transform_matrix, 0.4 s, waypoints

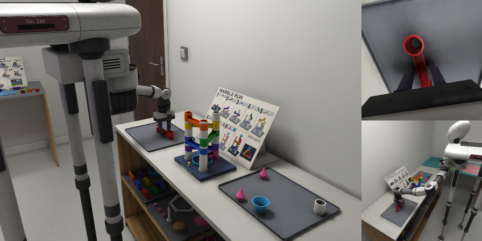R 647 371 26, 0 0 -100, -100 1 0, 40. Base. Camera -147 -910 662, 54 76 -35, 81 -58 -2
matrix: -0.009 -1.000 -0.005 0.647 -1.000 0.009 0.000 0.371 0.000 0.005 -1.000 0.026; gripper: 0.040
base: 0.000 0.000 0.000

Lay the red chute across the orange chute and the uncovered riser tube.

matrix: -0.009 -1.000 -0.003 0.647 -1.000 0.009 0.000 0.371 0.000 0.003 -1.000 0.027; gripper: 0.017
